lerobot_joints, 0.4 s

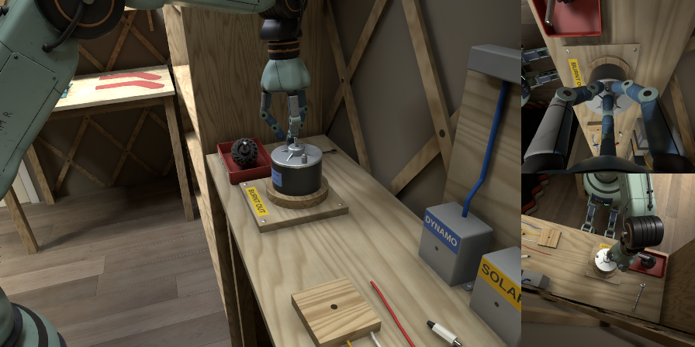R joints -23 26 67 -10 79 57, 520 191 135, 0 -9 -100, 85 -52 5, 14, tips 0 -15 147, 13 7 146, -13 7 147. Torso joints 151. Base. Camera 286 -496 442, 21 85 -48, 96 -27 -6
{"j1.pos": -23.3, "j2.pos": 25.8, "j3.pos": 66.7, "j4.pos": -9.6, "j5.pos": 79.5, "j6.pos": 56.5, "grip.pos": 10, "thumb_x.pos": 0.0, "thumb_y.pos": -15.2, "thumb_z.pos": 146.9, "index_x.pos": 13.1, "index_y.pos": 7.3, "index_z.pos": 146.4, "middle_x.pos": -13.3, "middle_y.pos": 7.3, "middle_z.pos": 147.1, "t1.pos": 150.6, "forward.pos": 0.0, "left.pos": 0.0, "turn_left.pos": 0.0}

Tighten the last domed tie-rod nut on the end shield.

{"j1.pos": -23.2, "j2.pos": 26.0, "j3.pos": 66.4, "j4.pos": -9.4, "j5.pos": 79.7, "j6.pos": 2.7, "grip.pos": 10, "thumb_x.pos": 0.0, "thumb_y.pos": -15.3, "thumb_z.pos": 146.9, "index_x.pos": 12.8, "index_y.pos": 7.7, "index_z.pos": 146.5, "middle_x.pos": -13.3, "middle_y.pos": 7.4, "middle_z.pos": 147.1, "t1.pos": 150.6, "forward.pos": 0.0, "left.pos": 0.0, "turn_left.pos": 0.0}
